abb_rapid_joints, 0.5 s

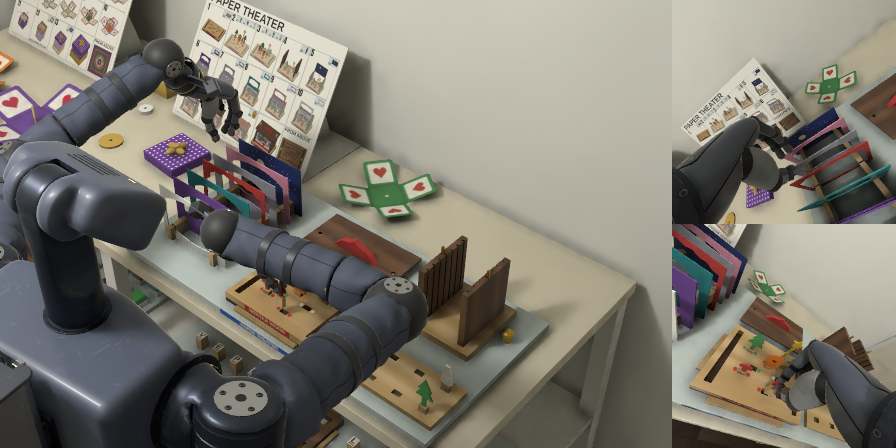R joints 80 5 -90 99 41 -102 103, 512 61 904, 6 -1 -100, 97 -24 6, 0, tips 15 38 124, 17 52 126, 6 45 62, -10 42 56, -22 42 51. L joints 79 45 -58 69 65 -73 12, 702 341 1011, 0 0 -100, -99 12 0, 16, tips 15 -31 124, 23 -63 125, 6 -62 125, -10 -40 66, -21 -39 59. Torso joints 646. Base. Camera -488 -757 2066, 64 45 -62, 57 -82 -1
T_ROB_R: MoveAbsJ [80.5,5.5,-90.0,99.3,41.2,-101.7,103.3], vmax, fine, tool0;
T_ROB_R: g_MoveTo 0.0;
T_ROB_R: Set_thumb [15.2,38.4,123.9];
T_ROB_R: Set_index [16.5,51.9,125.6];
T_ROB_R: Set_middle [6.5,44.7,62.5];
T_ROB_R: Set_ring [-10.0,42.0,56.0];
T_ROB_R: Set_little [-22.0,42.2,50.6];
T_ROB_L: MoveAbsJ [78.8,44.6,-57.7,68.6,65.4,-72.9,11.9], vmax, fine, tool0;
T_ROB_L: g_MoveTo 16.2;
T_ROB_L: Set_thumb [15.2,-31.0,124.5];
T_ROB_L: Set_index [23.4,-62.6,125.0];
T_ROB_L: Set_middle [5.8,-61.7,125.5];
T_ROB_L: Set_ring [-9.9,-40.2,66.4];
T_ROB_L: Set_little [-21.2,-38.6,59.1];
Set_torso [646.1];
Set_base [0.0,0.0,0.0];

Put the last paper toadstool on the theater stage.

T_ROB_R: MoveAbsJ [79.8,5.6,-90.5,99.1,40.4,-101.0,103.5], vmax, fine, tool0;
T_ROB_R: Set_thumb [15.8,45.6,121.6];
T_ROB_R: Set_index [17.6,44.4,123.1];
T_ROB_R: Set_middle [6.5,44.7,62.4];
T_ROB_R: Set_ring [-10.5,41.5,56.6];
T_ROB_R: Set_little [-21.6,42.2,50.5];
T_ROB_L: g_MoveTo 15.9;
T_ROB_L: Set_thumb [15.3,-30.9,124.5];
T_ROB_L: Set_index [23.9,-62.6,124.8];
T_ROB_L: Set_middle [5.8,-61.1,125.0];
T_ROB_L: Set_ring [-10.4,-40.2,65.9];
T_ROB_L: Set_little [-20.8,-38.7,59.3];
